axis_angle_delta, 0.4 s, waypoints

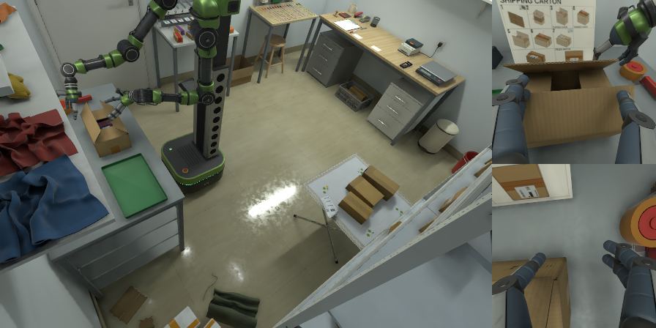R 743 -114 129, 28 0 -96, 0 -100 0, 86, tips 0 -52 146, 12 52 147, -12 51 147. L 572 40 207, 88 -13 -45, -17 -98 -5, 126, tips 0 75 145, 12 -74 147, -12 -75 146. Base. Camera 788 1367 1333, -47 -43 -77, -80 58 16

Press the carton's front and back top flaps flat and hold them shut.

right position: -0.7 -8.6 0.4; rotation: 0.00 -1.00 0.00 7.8; gripper: 5.8; thumb: 0.0 1.3 0.0; index: 0.0 -1.3 0.0; middle: 0.0 -1.3 0.0
left position: 1.9 -1.1 1.8; rotation: -0.12 -0.68 -0.72 20.3; thumb: 0.0 -0.1 0.1; index: 0.0 0.0 0.0; middle: 0.0 0.0 0.1
base: 0.0 -0.1 0.0
